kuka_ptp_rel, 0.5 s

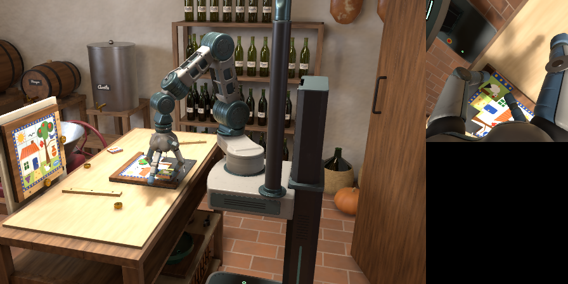R joints 59 -104 6 130 0 44 49, 347 67 898, 0 1 -100, 100 -4 0, 49, tips 0 -33 157, 124 0 138, 0 35 157, -125 0 137. Torso joints 571. Base. Camera -165 1301 1510, 24 -90 -35, -97 -26 0

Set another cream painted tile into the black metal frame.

PTP_REL {A1 7.47, A2 10.94, A3 -6.82, A4 8.24, A5 0.46, A6 -1.48, A7 -72.44}
GRIP(34.5)
